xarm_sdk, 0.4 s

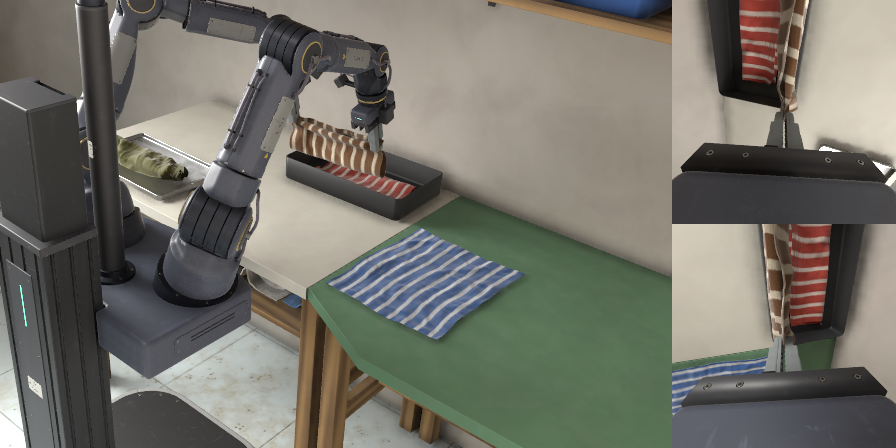R 582 -176 177, 26 0 -96, 96 8 26, 3. L 562 63 180, 26 1 -96, -96 -8 -26, 3. Base. Camera -826 -1169 919, 69 54 -49, 64 -77 7
right.set_servo_cartesian([581.6, -175.7, 177.3, 164.8, 1.1, 94.3])
right.set_gripper_position(24)
left.set_servo_cartesian([561.9, 62.5, 179.9, -164.7, -0.6, -85.3])
left.set_gripper_position(23)
base.move(0.0, 0.0, 0.0)

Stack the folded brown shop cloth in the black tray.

right.set_servo_cartesian([653.9, -190.4, 173.2, 159.8, 1.6, 94.2])
right.set_gripper_position(0)
left.set_servo_cartesian([636.4, 50.0, 177.1, -159.7, -1.3, -85.6])
left.set_gripper_position(0)
